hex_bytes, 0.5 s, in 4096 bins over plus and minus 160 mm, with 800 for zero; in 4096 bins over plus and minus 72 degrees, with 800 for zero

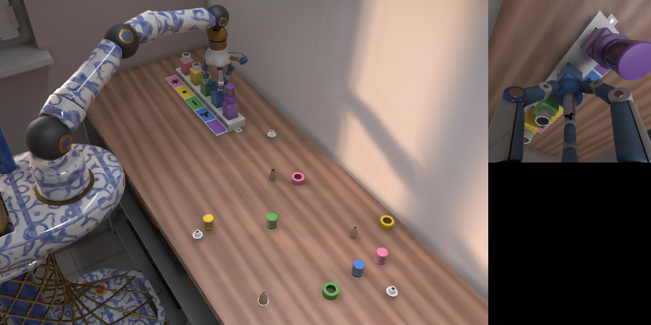R -81 995 1452, -1 100 1, -76 0 -65, 36, tips 0 -26 146, 21 13 146, -23 14 147. Base. Camera 1110, 0 69 73, 100 -1 0

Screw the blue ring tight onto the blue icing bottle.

7FC8017187FA8026A1B9380080080080C8088007F08107F9800800800
